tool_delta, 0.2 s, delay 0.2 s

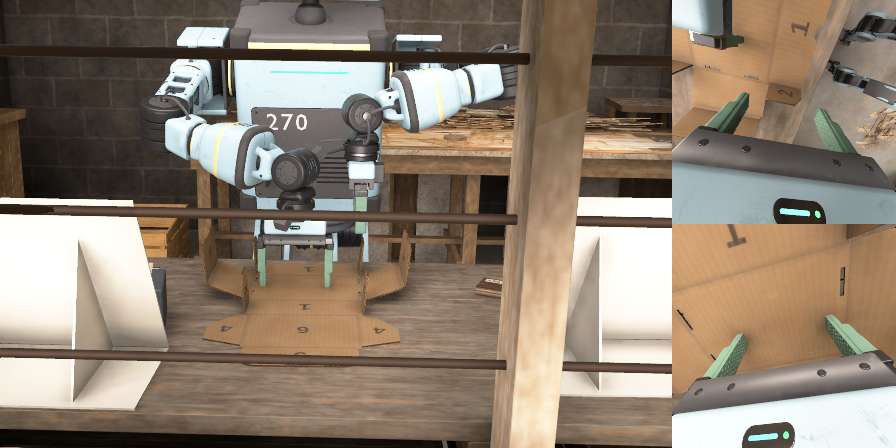R -69 476 1394, 0 100 0, -100 0 0, 109. L 52 385 1488, 0 100 1, -1 -1 100, 92. Base. Camera 491, 0 26 97, 100 -1 0

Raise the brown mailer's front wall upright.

R500500519496499500501 L497496539500500500500 B500500500
